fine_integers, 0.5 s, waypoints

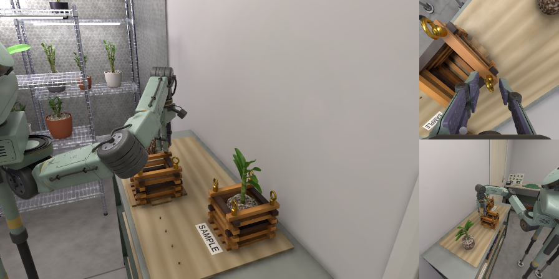R 649 59 985, 0 0 -100, 69 73 0, 36. Base. Camera 396 -921 1454, 37 84 -41, 92 -39 2
64896,5865,98503,11605,29181,31,3598,0,0,0

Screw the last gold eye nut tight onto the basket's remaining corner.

64888,5868,98512,13486,28359,33,1,-6,-1,0
